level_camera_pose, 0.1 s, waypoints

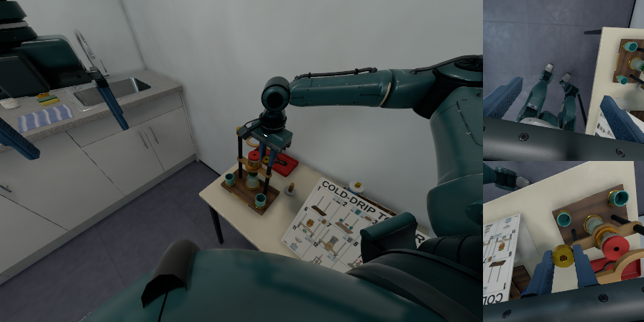R 81 360 368, 1 100 0, -67 0 74, 27. L -258 151 212, 0 100 0, 79 0 61, 110. Base. Head -18 45. Camera 665, 0 71 71, 100 0 0
R520590342501600500433500574027 L436538303500600500579500561110 B500500500 E500500

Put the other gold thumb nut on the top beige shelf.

R522586345501600500421500562000 E495497
